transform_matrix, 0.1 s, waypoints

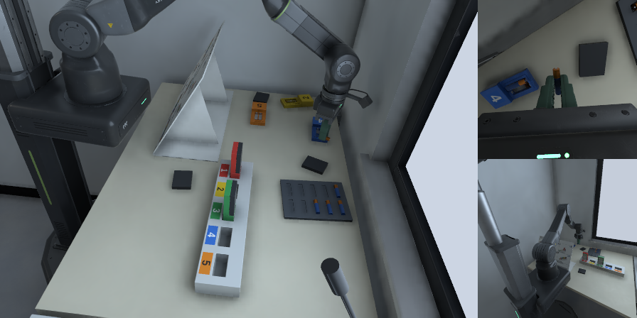R 712 87 70, 0 0 -100, -32 -95 0, 9. Base. Camera 593 -806 675, -11 76 -64, 98 19 5
matrix: 0.946 -0.324 -0.002 0.712 -0.324 -0.946 0.001 0.087 -0.002 0.000 -1.000 0.070; gripper: 0.009
base: 0.000 0.000 0.000

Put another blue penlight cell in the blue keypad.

matrix: 0.561 -0.828 -0.003 0.707 -0.828 -0.561 0.000 0.144 -0.001 0.003 -1.000 0.068; gripper: 0.000
